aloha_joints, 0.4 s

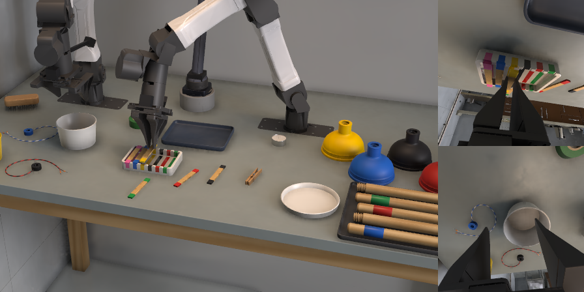R joints 11 -1 108 76 90 12, 266 -249 115, -5 -1 -100, 1 100 -1, 75. L joints 54 22 98 42 114 51, 333 -9 42, 50 1 -87, -1 100 0, 11. Camera 1811 597 890, -85 -25 -47, -28 96 0
[0.942, 0.381, 1.706, 0.738, 1.993, 0.885, 0.15, 0.198, -0.017, 1.877, 1.332, 1.572, 0.208, 1.00]

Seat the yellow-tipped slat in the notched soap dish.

[0.943, 0.386, 1.728, 0.706, 1.997, 0.893, 0.11, 0.198, -0.017, 1.877, 1.332, 1.572, 0.208, 1.00]
